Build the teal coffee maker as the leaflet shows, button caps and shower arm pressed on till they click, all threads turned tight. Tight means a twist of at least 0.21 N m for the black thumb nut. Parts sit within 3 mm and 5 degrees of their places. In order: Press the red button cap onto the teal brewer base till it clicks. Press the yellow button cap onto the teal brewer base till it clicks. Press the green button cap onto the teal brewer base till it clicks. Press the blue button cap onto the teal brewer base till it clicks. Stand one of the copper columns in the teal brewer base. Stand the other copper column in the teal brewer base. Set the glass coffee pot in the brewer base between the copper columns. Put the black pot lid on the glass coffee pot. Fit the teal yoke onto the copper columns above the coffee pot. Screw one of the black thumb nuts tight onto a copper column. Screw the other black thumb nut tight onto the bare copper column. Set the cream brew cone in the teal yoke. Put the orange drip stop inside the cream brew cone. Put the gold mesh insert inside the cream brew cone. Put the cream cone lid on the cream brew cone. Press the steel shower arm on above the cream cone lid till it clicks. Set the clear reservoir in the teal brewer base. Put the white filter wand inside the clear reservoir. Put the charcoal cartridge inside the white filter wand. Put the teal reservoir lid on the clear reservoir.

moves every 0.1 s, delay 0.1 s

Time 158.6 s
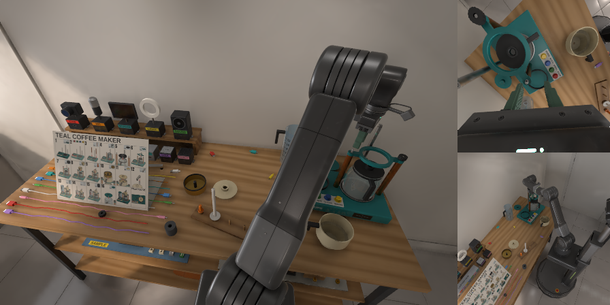C541 R612622404500600499435500424042e549537341

R447508494500495500500
R445507494500494501500
R446507494500494501500
R446508494500495500500
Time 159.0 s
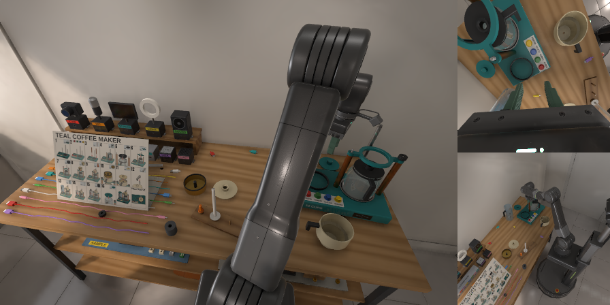C541 R588626401500600499441500419042e536529335

R446508495500495500500
R446507495500495501500
R447507494500495501500
R447507493500495500500
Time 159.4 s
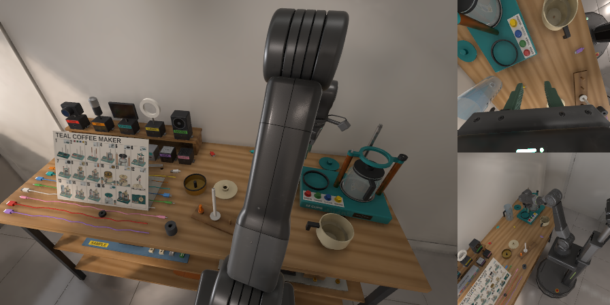C541 R565630399500600499448500415042e525523330

R447508494500495500500
R447508494500495501500
R447508494500495501500
R447507494501495500500
